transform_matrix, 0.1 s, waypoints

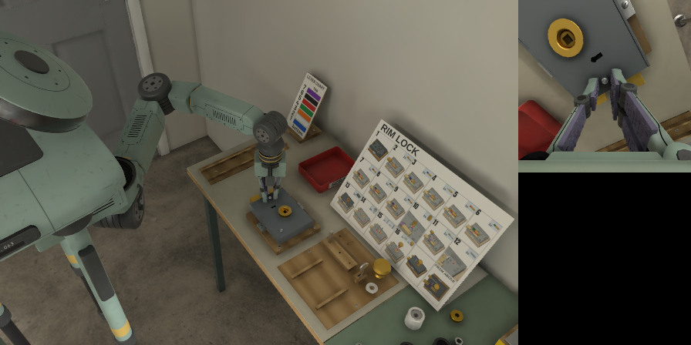R 624 -108 66, 0 0 -100, -75 66 0, 16. Base. Camera 21 -814 1106, 43 55 -72, 77 -63 -1
matrix: -0.660 -0.751 0.000 0.624 -0.751 0.660 -0.002 -0.108 0.001 -0.001 -1.000 0.066; gripper: 0.016
base: 0.000 0.000 0.000

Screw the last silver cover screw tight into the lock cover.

matrix: 0.012 -1.000 -0.003 0.620 -1.000 -0.012 -0.006 -0.107 0.006 0.003 -1.000 0.067
